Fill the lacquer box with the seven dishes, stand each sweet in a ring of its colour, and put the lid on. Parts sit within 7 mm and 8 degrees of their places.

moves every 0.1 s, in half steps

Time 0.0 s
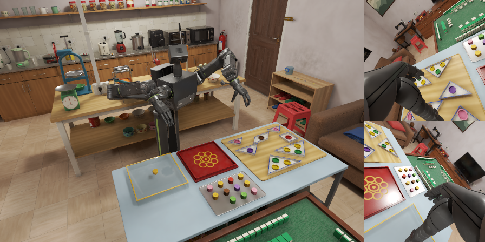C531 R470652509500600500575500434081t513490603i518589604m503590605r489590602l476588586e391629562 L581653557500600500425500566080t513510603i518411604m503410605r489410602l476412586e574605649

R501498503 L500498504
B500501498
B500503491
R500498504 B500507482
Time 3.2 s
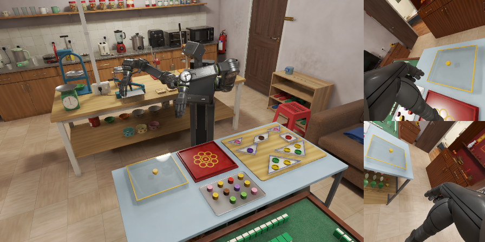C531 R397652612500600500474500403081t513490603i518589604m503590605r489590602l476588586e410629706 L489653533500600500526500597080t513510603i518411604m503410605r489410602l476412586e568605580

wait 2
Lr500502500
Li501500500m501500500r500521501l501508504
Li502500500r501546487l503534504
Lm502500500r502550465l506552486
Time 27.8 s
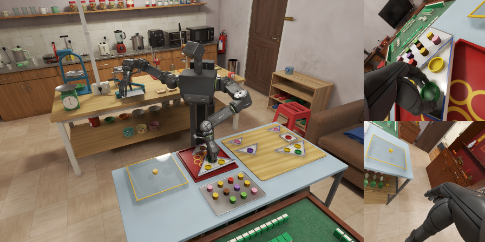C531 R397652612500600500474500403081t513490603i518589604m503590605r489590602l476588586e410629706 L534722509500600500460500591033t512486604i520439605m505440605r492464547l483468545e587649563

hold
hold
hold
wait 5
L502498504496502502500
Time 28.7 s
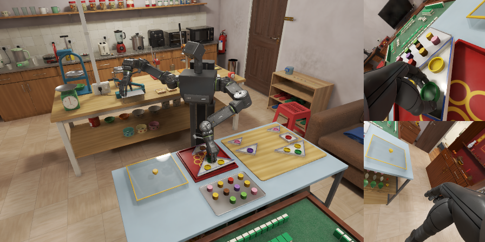C531 R397652612500600500474500403081t513490603i518589604m503590605r489590602l476588586e410630706 L533722509500600500460500592033t512486604i520439605m505440605r492464547l483468545e587650563

L502498504493504503500
L501498506493504503500
L502500504493504503500
L502506504
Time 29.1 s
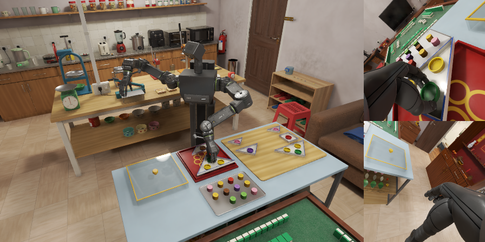C531 R397652612500600500474500403081t513490603i518589604m503590605r489590602l476588586e410630706 L533722509499600497462502592033t512486604i520439605m505440605r492464547l483468545e588650563

L503512502
L502516501
L503520499
L504520500
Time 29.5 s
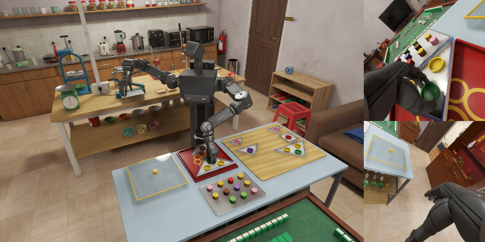C531 R397652612500600500474500403081t513490603i518589604m503590605r489590602l476588586e410630706 L533725509498600497462503593033t512486604i520439605m505440605r492464547l483468545e588651563

L506520499
L504516500
L503512499
hold
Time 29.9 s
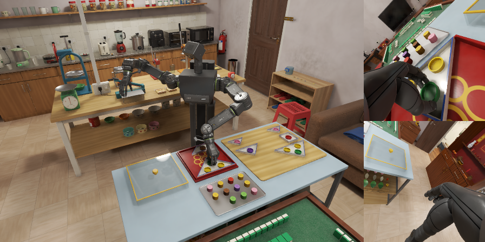C531 R397652612500600500474500403081t513490603i518589604m503590605r489590602l476588586e410630706 L534728509498600496462503593033t512486604i520439605m505440605r492464547l483468545e588653563

hold
hold
hold
L503500502500500500500t501486498i499507499m500507498
L503498502t500499500i500500501m500501500
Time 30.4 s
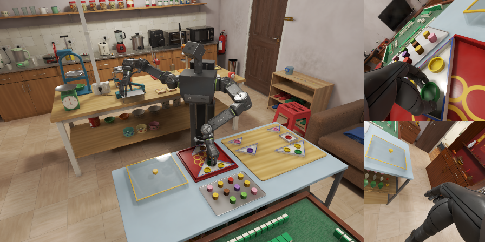C531 R397652612500600500474500403081t513490603i518589604m503590605r489590602l476588586e410630706 L533728509498600497462502593033t512486604i520439605m505440605r492464547l483468545e588653563

Lt500501500i500499500m500499500
Lt500501500i500499500m500499500
Lt500502499i500498499m500498499
Lt500502500i500498500m500497500
Lt500504500i500495500m500494500r500500501l500500501
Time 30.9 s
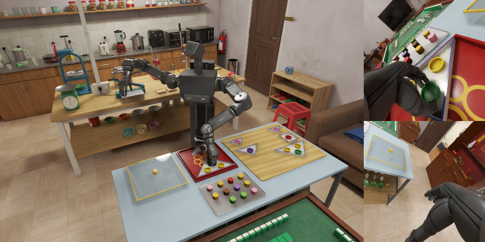C531 R397652612500600500474500403081t513490603i518589604m503590605r489590602l476588586e410630706 L534728509498600497462503593040t512489604i521436605m505437605r492464547l483468545e588653563

Lt500502500r500503503l500500503
Lt500500501r500502505l500500502
Lt500499500r500501503
Lr500500502l500500501
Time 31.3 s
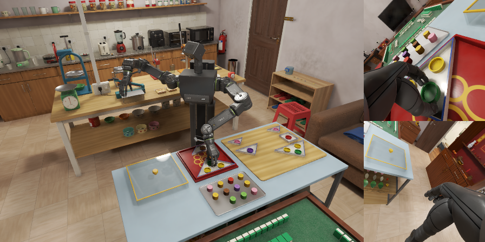C531 R397652612500600500474500403081t513490603i518589604m503590605r489590602l476588586e410630706 L534728509498600497462503593045t512490604i520432605m505432605r492466552l482468548e588653563

Lt500499500i499500500r500500502
L502496501l500500501
L502490501r500500502e494490498
L502476501r500500502l500499501
L502458501
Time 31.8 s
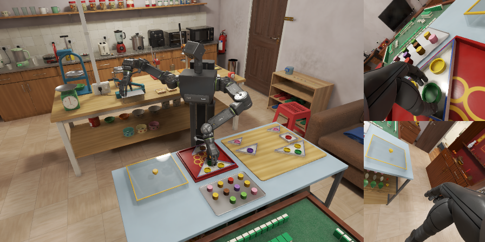C531 R397652612500600500474500403081t513490603i518589604m503590605r489590602l476588586e410629706 L534726509498600496462503593045t512490605i520432605m505432605r492466555l482468549e588652563

L505452503
L512454503l500500501
L533468507
L565482510
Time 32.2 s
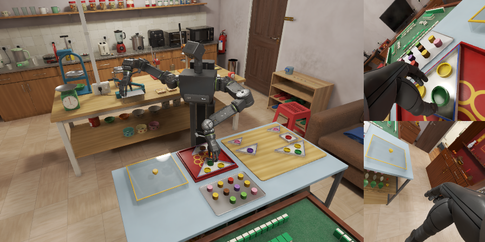C531 R397652612500600500474500403081t513490603i518589604m503590605r489590602l476588586e410629706 L536720509498600496462503593045t512490605i520432605m505432605r492466555l482467550e591648564

L599492516e581486525
L627498519503498499500
L644498523
L652500525
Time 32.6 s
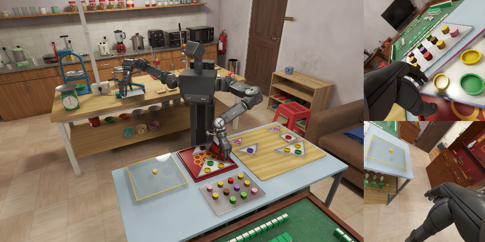C531 R397652612500600500474500403081t513490603i518589604m503590605r489590602l476588586e410629706 L555719512498600497462502592045t512490605i520432605m505432605r492466555l482467550e605647569

L654500527
L656500526e612508578
L656500526501498498500
L655500525
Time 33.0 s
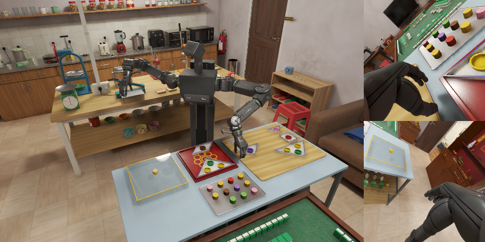C531 R397651612500600500474500403081t513490603i518589604m503590605r489590602l476588586e410629706 L579719516499600497461502592045t512490605i520432605m505432605r492466555l482467550e624648582

L654500527
L655500525
L656500526501498498500
L656500526
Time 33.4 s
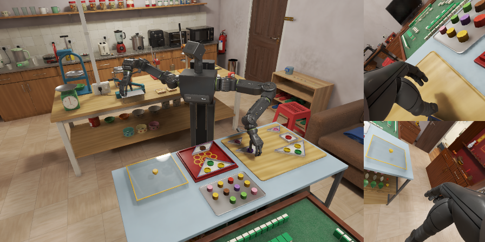C531 R397651612500600500474500403081t513490603i518589604m503590605r489590602l476588586e410629706 L603719520499600498461501592045t512490605i520432605m505432605r492466555l482467550e638651597

L656500526
L656500526501498498500
L654498527
L654500527
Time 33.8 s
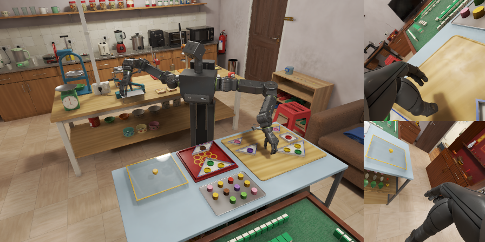C531 R397651612500600500474500403081t513490603i518589604m503590605r489590602l476588586e410629705 L628719524499600499460501592045t512490605i520432605m505432605r492466555l482467550e645656612

L654498527501498498500
L656500526
L656500526e510514544
L656504526501498498500e506514532
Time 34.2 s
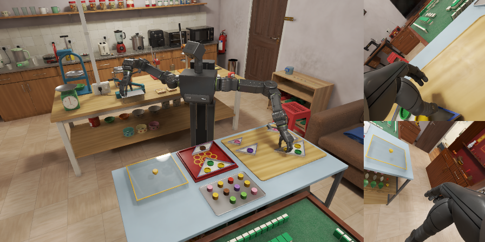C531 R397651612500600500474500403081t513490603i518589604m503590605r489590602l476588586e410629705 L652720528499600500459500591045t512490605i520432605m505432605r492466555l482467550e648658622

L648512525
L634524524
L609528519
L577524513499498497500
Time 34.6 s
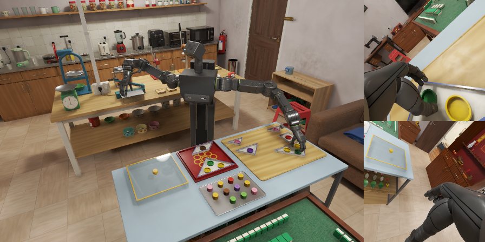C531 R398651612500600500474500403081t513490603i518589604m503590605r489590602l476588586e410629705 L672723531499600500459500591045t512490605i520432605m505432605r492466555l482467550e648659623

L545516507
hold
hold
hold
hold
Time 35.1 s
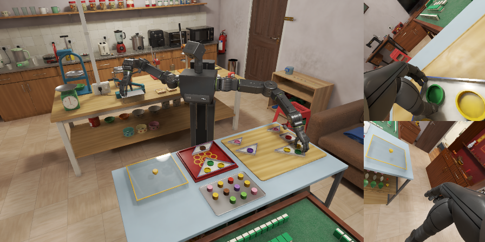C531 R398651612500600500474500403081t513490603i518589604m503590605r489590602l476588586e410629705 L676725532500600500458500591045t512490605i520432605m505432605r492466555l482467550e648659622

hold
hold
L496500502
L494500501
hold
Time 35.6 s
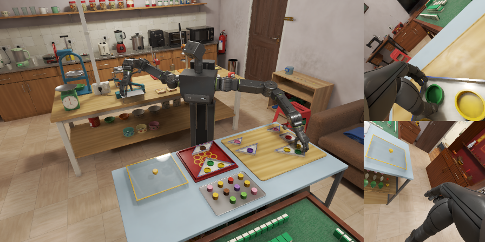C531 R398651612500600500474500403081t513490603i518589604m503590605r489590602l476588586e410629705 L676725532501600500458500591045t512490605i520432605m505432605r492466555l482467550e648659622

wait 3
L498500503
L498504503501500503500
L498510503
L498516503
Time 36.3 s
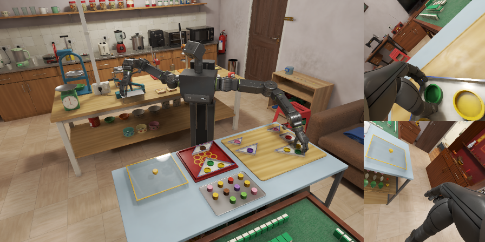C531 R398651612500600500474500403081t513490603i518589604m503590605r489590602l476588586e410629705 L675726532500600500458500591045t512490605i520432605m505432605r492466555l482467550e648659622

L499520502
L499520502
hold
hold
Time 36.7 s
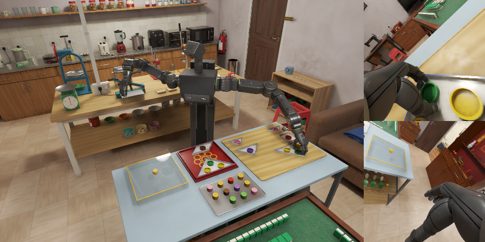C531 R398651612500600500474500403081t513490603i518589604m503590605r489590602l476588586e410629705 L675729532499600500458500591045t512490605i520432605m505433605r492466555l482467550e648659621

Lm500499500
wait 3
Lt500497500i500503500m500502500
Lt500495500i500505500m500505500
Li500505500
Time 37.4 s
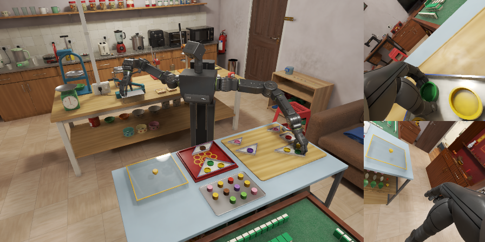C531 R397651612500600500474500403081t513490603i518589604m503590605r489590602l476588586e410629705 L675729532499600500458500591039t512487605i520435605m505435605r492466555l482467550e648659621

Lt500495500i500505500m500505500
Lt500495499i500503499m500502499
Lt501483496i499508498m500508497r500500498l500499498
Lt503471492i499514497m499513496l501500498
Lt503468489i499516496m499515495r500500497l501500498
Lt503471491i499516497m500515496l501500498
Lt502478494i499512498m500512497r500500498
Lr500500498l500500498
Lt502477494r500500498l500500498
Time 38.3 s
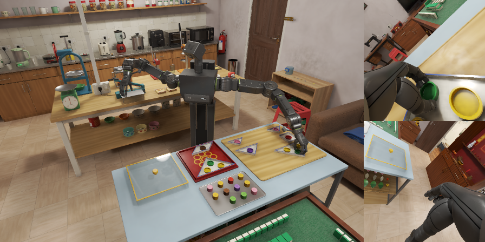C531 R398651612500600500474500403081t513490603i518589604m503590605r489590602l476588586e410629705 L675729532499600500458500591034t513484604i521437605m505437605r492466551l482467546e648659620

Lr500500498
hold
Lr500499498l500499498
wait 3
Lm500511497r499499499l500499499
hold
hold
Ll501502502
hold
hold
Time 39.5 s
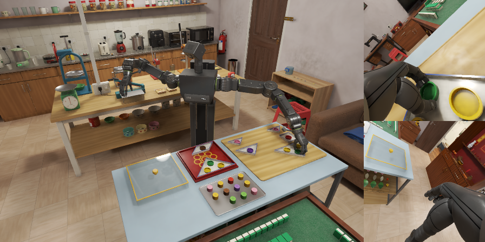C531 R398651612500600500474500403081t513490603i518589604m503590605r489590602l476588586e410629705 L675729532499600500458500591034t513484604i521437605m505437605r491465548l482467544e648659620

Ll501501502
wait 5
L499494502
L499484502
L499464502
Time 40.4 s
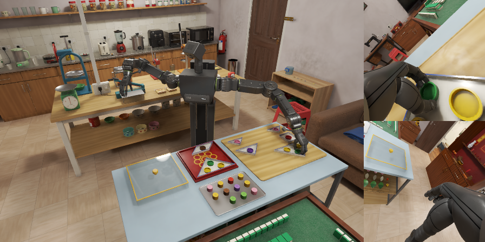C531 R398651612500600500474500403081t513490603i518589604m503590605r489590602l476588586e410629705 L675728532499600500458500591034t513484604i521438605m505437605r491464548l483468546e648659621

L499444502
L492440502500502500500
L482444503500506500500
L455462500500514500500
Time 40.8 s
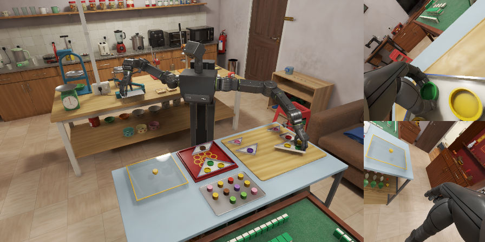C531 R398651612500600500474500403081t513490603i518589604m503590605r489590602l476588586e410629705 L674720532499600500460500592034t513484604i521438605m505437605r491464548l483468546e648659624

L426476498500524500500
L395490497500534500500
L372494497500542500500
L359496498500548500500
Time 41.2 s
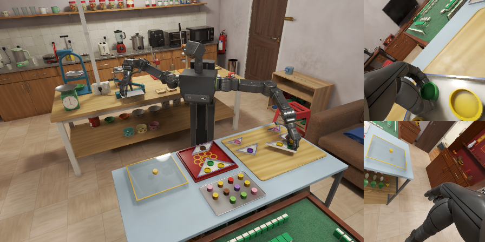C531 R398651612500600500474500403081t513490603i518589604m503590605r489590602l476588586e410629705 L658718531500600500477500597034t513484604i521438605m505437605r491464548l483468546e649659627

L354496499500550500500
L352498498500550500500
L352498498502550501500
L350498497502550501500
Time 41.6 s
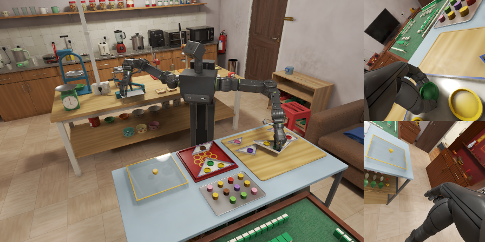C531 R398651612500600500474500403081t513490603i518589604m503590605r489590602l476588586e410629705 L636718530501600500503500600034t513484604i521438605m505437605r491464548l483468546e649658626

L350498497501550503500
L350498497501550503500
L350498497499550502500
L351498500500550500500
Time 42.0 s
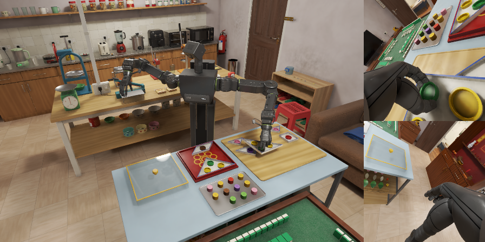C531 R397651612500600500474500403081t513490603i518589604m503590605r489590602l476588586e410629705 L612718529500600500529500596034t513484604i521438605m505437605r491464548l483468546e648657619

L351498500500550500500
L352498498502550501500
L352498498502550501500
Re500502500 L352498498502548501500e458482414
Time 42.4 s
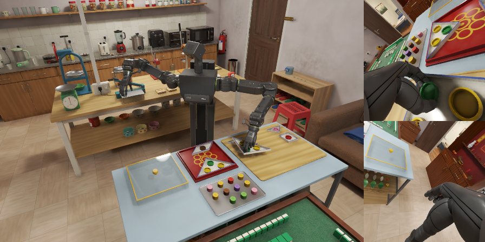C531 R397651612500600500474500403081t513490603i518589604m503590605r489590602l476588586e410629705 L589718528500600500554500584034t513484604i521438605m505437605r491464548l483468546e644655608

L352498498499548502500
L355496498499548502500
L355496498500550500500
L355500498500550500500
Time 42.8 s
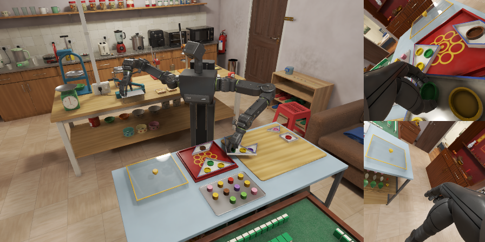C531 R397651612500600500474500403081t513490603i518589604m503590605r489590602l476588586e410629705 L566718527500600500574500567034t513484604i521438605m505437605r491464548l483468546e636652594

L355504498500548500500
L366512498499544502500e414498415
L382516499499540502500e417504426
L413516502499530502500e438502449
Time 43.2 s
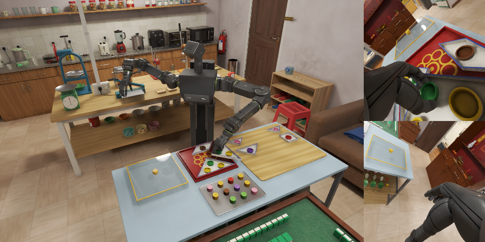C531 R397652612500600500474500403081t513490603i518589604m503590605r489590602l476588586e410629706 L545721527500600500588500547034t513484604i521438605m505437605r491464548l483468546e623652580

L445512501500518500500
L473506502500508500500
hold
hold
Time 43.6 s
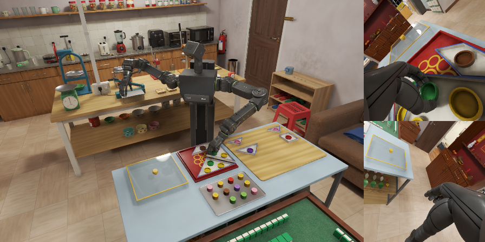C531 R397651612500600500474500403081t513490603i518589604m503590605r489590602l476588586e410629706 L540722527500600500591500542034t513484604i521438605m505437605r491464548l483468546e618652576

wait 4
L503498502
hold
hold
L503496502
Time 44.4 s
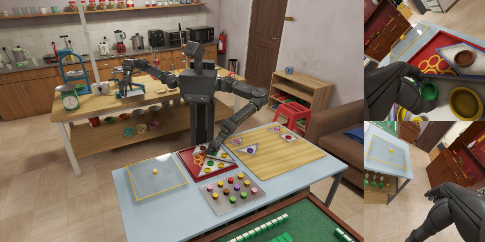C531 R397651612500600500474500403081t513490603i518589604m503590605r489590602l476588586e410629706 L540722527500600500591500542034t513484604i521438605m505437605r491464548l483468546e618652576

hold
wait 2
L498498503499500497500
L494498506500498496500
L491500506
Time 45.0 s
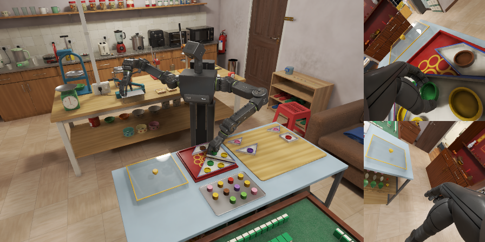C531 R397651612500600500474500403081t513490603i518589604m503590605r489590602l476588586e410629706 L540722527501600500590499543034t513484604i521438605m505437605r491464548l483468546e618652576

L494502506
L497506505499498497500
L501510503
L501514503
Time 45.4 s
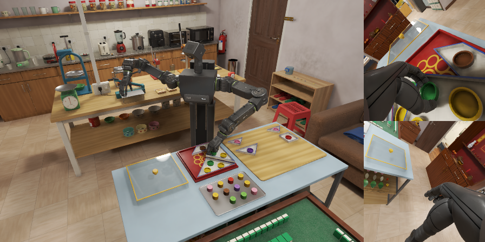C531 R397651612500600500474500403081t513490603i518589604m503590605r489590602l476588586e410629706 L539723527502600500590498544034t513484604i521438605m505437605r491464548l483468546e617652576

L502518501
L503518499
L503518499
L504514500
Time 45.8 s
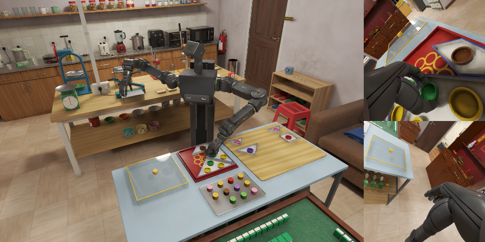C531 R397651612500600500474500403081t513490603i518589604m503590605r489590602l476588586e410629706 L540727527502600500590498544034t513484604i521438605m505437605r491464548l483468546e616653575

L503510502
L502504501
hold
hold
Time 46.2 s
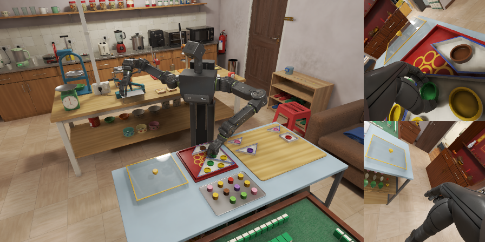C531 R397651612500600500474500403081t513490603i518589604m503590605r489590602l476588586e410629706 L540728527502600500590498544034t513485605i521438605m505437605r491464548l483468546e616654575

hold
L502498501t501488498i499506499m500506499
Lt501500500i500501500m500501500
Lt500501500i500499500m500499500
L502496501t500501500i500498500m500498500
L502492501t500501500i500498500m500498500
L502484501t500502500i500497500m500497500
L501468503t500504500i500496500m500496500r500500501l500500501
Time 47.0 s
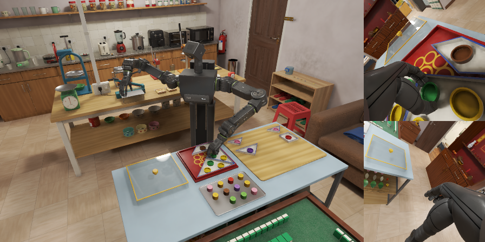C531 R397651612500600500474500403081t513490603i518589604m503590605r489590602l476588586e410629706 L540727527503600500590498544040t513487605i521435605m506434606r491464548l483468546e616654575

L502454504t500503500i499497500m500498500r500503503
L508454505r500501505l500500501
L519464507500498500500l500500501
L547478516500494500500r500500503l500500501
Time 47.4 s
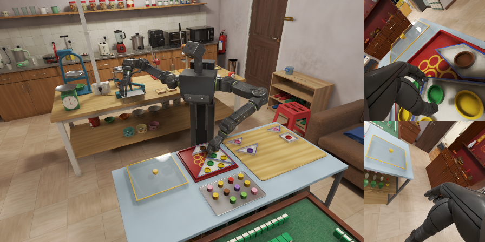C531 R397652612500600500474500403081t513490603i518589604m503590605r489590602l476588586e410629706 L541720527503600500590498544045t513490605i520432605m506432606r491466552l482468547e618651577

L577488525499490502500r500500502l500500501
L610494536501484503500t500499500r500500502l501500501e584500577
L631498543501482503500r500500502l501500501e594502595
L644500549502480501500
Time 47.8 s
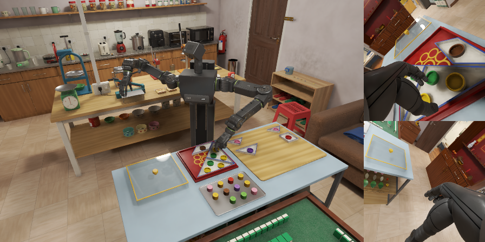C531 R397652612500600500474500403081t513490603i518589604m503590605r489590602l476588586e410630705 L555719532502600499587499550045t513490605i520432605m506432606r491466554l482468548e630651587

L649500549500480500500l500500501
L650502550501480498500
L650502550500480500500
L650500550503480499500l500499501
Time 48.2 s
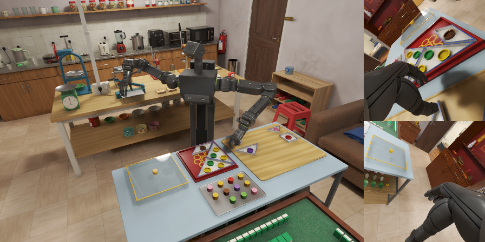C531 R397651612500600500474500403081t513490603i518589604m503590605r489590602l476588586e410630705 L578719539501600499581499559045t513489605i520432605m506432606r491466555l482468549e643655606

L650500550502480501500
L652500552502478501500
L652500552500478500500
L652500552500478500500e514528620
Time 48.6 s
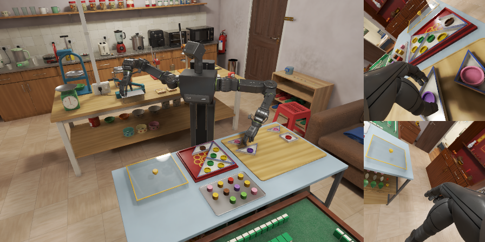C531 R397651612500600500474500403081t513490603i518589604m503590605r489590602l476588586e410630705 L601719547500600500573500568045t513489605i520432605m506432606r491466555l482467550e649659627

L652500552501480498500
L650500550501480498500
L650500550501480498500
L651500549500480500500e493522571
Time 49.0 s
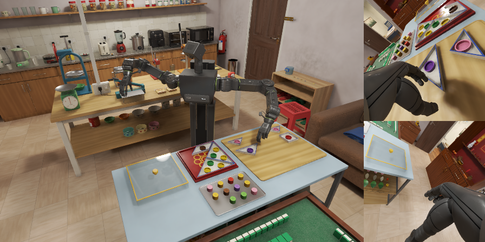C531 R397651612500600500474500403081t513490603i518589604m503590605r489590602l476588586e410629705 L624719555501600500565500576045t513489605i520432605m506432606r491466555l482467550e650662643

L651500549500480500500
L651500549500478500500
L650502550500478500500
L650504550500478500500
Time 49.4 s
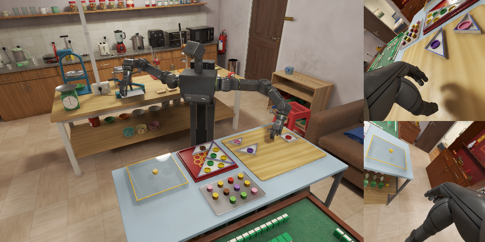C531 R398651612500600500474500403081t513490603i518589604m503590605r489590602l476588586e410629705 L648719563500600500556500583045t513489605i520432605m506432606r491466555l482467550e648665652

L649510549500480500500
L639520546501480498500
L622528539501484498500
L589528528501488498500
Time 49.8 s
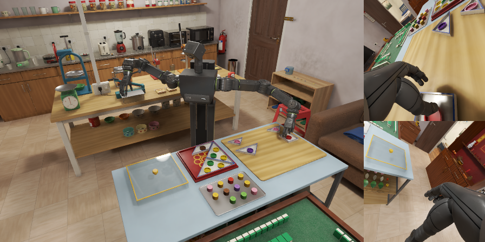C531 R398651612500600500474500403081t513490603i518589604m503590605r489590602l476588586e410629705 L670722570499600500547501588045t513489605i520432605m506432606r491466555l482467550e648667653

L558522518501492498500
L531512508
hold
hold
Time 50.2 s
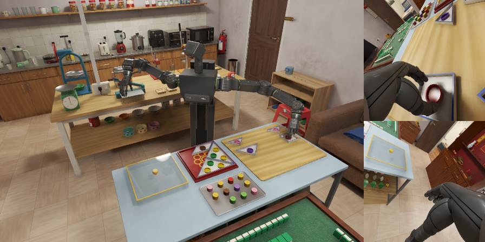C531 R398651612500600500474500403081t513490603i518589604m503590605r489590602l476588586e410629705 L677725572500600500544500590045t513489605i520432605m506432606r491466555l482467550e648668651

L500500500
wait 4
L498500499
hold
hold
hold
L497500501
L494504501
